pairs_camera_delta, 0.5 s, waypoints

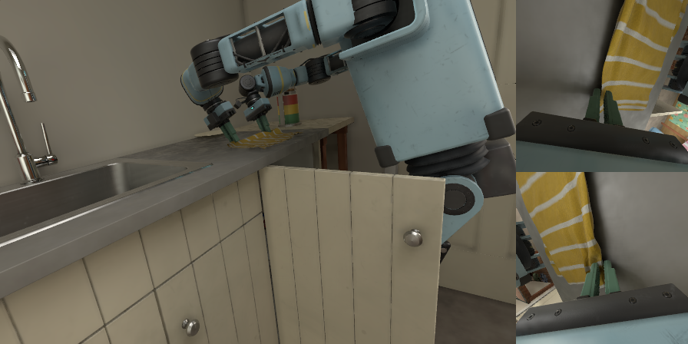R 35 -167 1102, 39 92 -10, -67 35 66, 10. L -84 -114 952, 53 85 9, 67 -35 -65, 8. Base. Camera 1064, -12 -96 -26

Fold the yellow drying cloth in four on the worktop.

R: position x=-20 y=-14 z=+11 rotation rx=+2.2 ry=-0.9 rz=+2.2 grip=+12 | L: position x=-20 y=-14 z=+11 rotation rx=+2.0 ry=-0.8 rz=+2.2 grip=+14 | base forward=+0 left=+0 turn_left=+0.0
